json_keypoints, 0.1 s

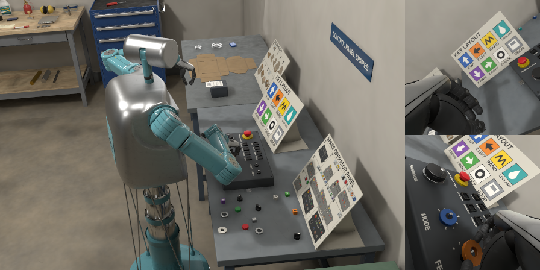R 384 1 74, 0 0 -100, 96 27 0, 20, tips 16 22 107, 17 70 107, 6 44 65. L 312 419 319, 0 1 -100, -100 -1 0, 8, tips 15 -35 125, 24 -58 125, 6 -59 126. Base. Camera -232 -1640 1304, 24 82 -53, 95 -31 -6
{"right": {"points": [384.7, 0.6, 194.0, 365.2, -4.8, 74.0, 403.8, 6.1, 74.0], "thumb": [16.4, 22.2, 106.6], "index": [17.2, 70.3, 107.5], "middle": [6.0, 44.3, 65.0]}, "left": {"points": [311.7, 418.8, 439.1, 298.0, 419.4, 319.1, 326.4, 419.5, 319.2], "thumb": [14.8, -35.1, 124.6], "index": [24.1, -58.4, 125.2], "middle": [6.3, -58.8, 125.7]}, "base": [0.0, 0.0, 0.000]}

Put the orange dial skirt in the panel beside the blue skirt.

{"right": {"points": [384.7, 0.4, 192.5, 372.4, -2.9, 72.5, 396.6, 4.0, 72.5], "thumb": [16.4, 25.1, 105.6], "index": [17.7, 66.4, 106.1], "middle": [6.0, 44.3, 64.9]}, "left": {"points": [311.7, 419.0, 439.0, 297.8, 419.6, 319.0, 326.5, 419.7, 319.1], "thumb": [14.8, -34.5, 124.3], "index": [23.9, -59.1, 126.0], "middle": [6.3, -59.0, 125.7]}}
